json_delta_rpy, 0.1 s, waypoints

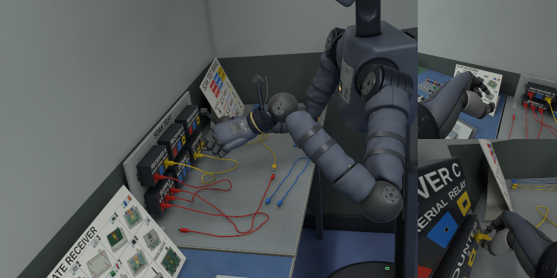R 606 -413 64, 63 -24 -74, -38 -93 -2, 3, tips 16 34 124, 16 60 127, 7 45 63, -10 43 56, -22 42 51. L 533 276 384, 41 -52 -75, -89 -40 -21, 11, tips 15 -29 124, 15 -65 126, 6 -44 74, -10 -40 66, -21 -39 60. Base. Camera 474 1422 953, 6 -90 -43, -99 1 -15

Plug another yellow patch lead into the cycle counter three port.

{"right": {"position": {"x": 0.4, "y": 0.4, "z": -0.5}, "rotation": {"roll": -0.4, "pitch": 0.0, "yaw": 0.2}, "grip": 0.04, "thumb": {"thumb_x": 0.3, "thumb_y": -1.5, "thumb_z": -0.1}, "index": {"index_x": -0.1, "index_y": 1.0, "index_z": -0.5}, "middle": {"middle_x": -0.1, "middle_y": 0.0, "middle_z": 0.7}, "ring": {"ring_x": -0.2, "ring_y": 0.3, "ring_z": -0.3}, "little": {"little_x": 0.7, "little_y": -0.8, "little_z": 0.0}}, "left": {"position": {"x": 0.3, "y": 0.3, "z": -0.4}, "thumb": {"thumb_x": -0.1, "thumb_y": 0.5, "thumb_z": 0.2}, "index": {"index_x": -0.2, "index_y": 0.2, "index_z": 0.0}, "middle": {"middle_x": 0.0, "middle_y": 0.3, "middle_z": 0.2}, "ring": {"ring_x": -0.1, "ring_y": -0.1, "ring_z": -0.2}, "little": {"little_x": 0.3, "little_y": 0.1, "little_z": 0.1}}, "base": {"forward": -0.2, "left": 0.0, "turn_left": 0.0}}
